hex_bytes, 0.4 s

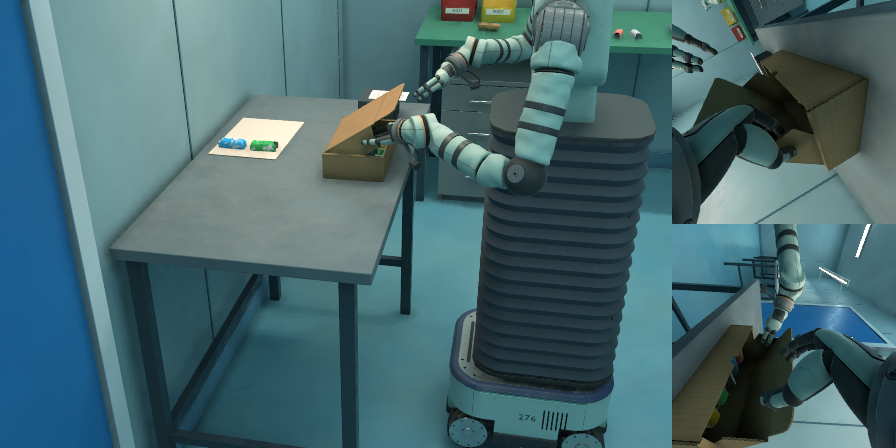R 213 708 2027, -78 63 -2, -23 -31 -92, 56, tips 12 5 104, 18 73 105, 4 73 105. L 58 768 1863, -91 37 20, -21 1 -98, 0, tips 13 -34 103, 18 -45 103, 3 -46 104. Base. Camera 876, -1 47 88, 100 2 0

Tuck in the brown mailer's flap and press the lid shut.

73D9B37A26F1A50A1C4D2800800800800800800800800800800800800800800800FF08148028017FE80C7FA800800800800800800
